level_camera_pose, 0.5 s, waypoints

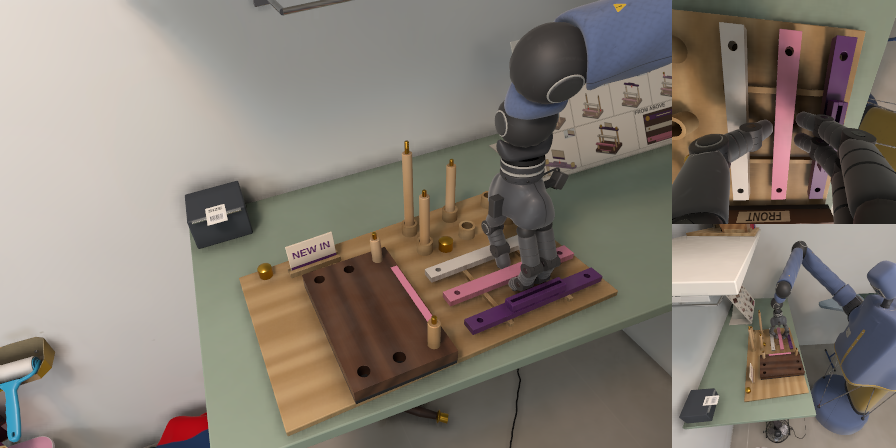R 226 567 558, 3 100 -6, 36 -7 -93, 29, tips 0 -26 177, 15 25 178, -15 25 178. Base. Camera 607, -8 62 78, 99 12 0
R557642389503600494536493407029t500500500i500500500m500500500 B500500500

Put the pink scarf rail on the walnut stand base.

R557642389503600494536493407006t500507499i500494499m500493499
